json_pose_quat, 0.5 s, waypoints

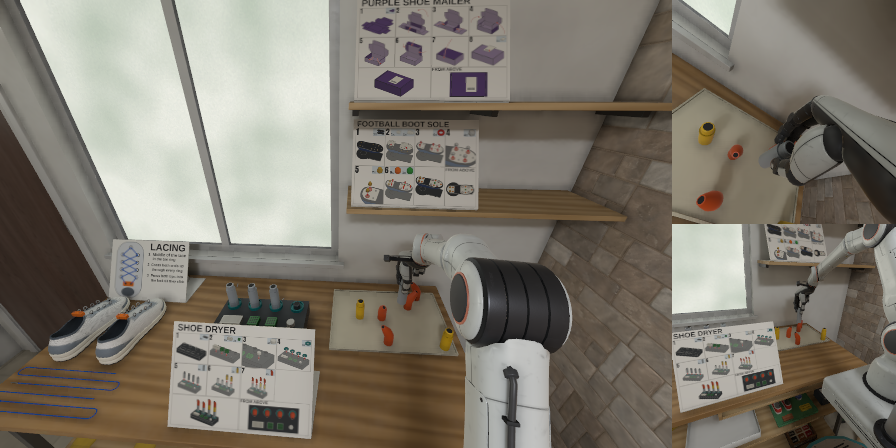R 780 -40 213, 1 0 -100, 100 -4 1, 27, tips 21 41 176, 34 88 178, 9 91 178, -14 60 80, -31 59 72. Base. Camera 33 163 853, 89 7 -46, 8 -100 0
{"arm": {"position": [0.780, -0.040, 0.213], "rotation": [0.004, 0.719, 0.695, 0.004], "gripper": 0.027, "thumb": [0.021, 0.041, 0.176], "index": [0.034, 0.088, 0.178], "middle": [0.009, 0.091, 0.178], "ring": [-0.014, 0.060, 0.080], "little": [-0.031, 0.059, 0.072]}, "base": [0.000, 0.000, 0.000]}

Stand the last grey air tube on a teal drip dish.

{"arm": {"position": [0.774, 0.109, 0.215], "rotation": [0.001, 0.711, 0.703, 0.000], "gripper": 0.012, "thumb": [0.022, 0.056, 0.172], "index": [0.033, 0.081, 0.176], "middle": [0.008, 0.084, 0.175], "ring": [-0.015, 0.061, 0.079], "little": [-0.030, 0.059, 0.072]}}
